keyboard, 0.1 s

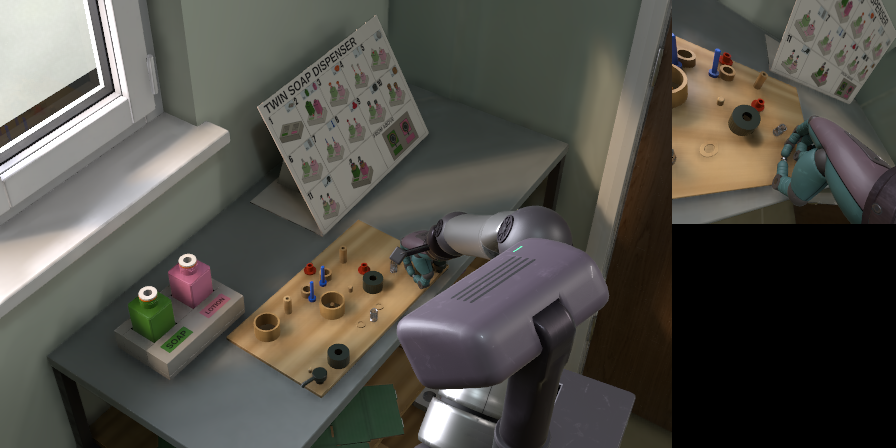R 139 1344 1335, 0 100 0, -40 0 91, 1, tips 17 32 106, 19 53 108, 7 44 69, -10 40 62, -22 39 56. Base. Camera 1354, -1 67 74, 100 1 0

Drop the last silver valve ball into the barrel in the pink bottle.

> a2 r6 x1
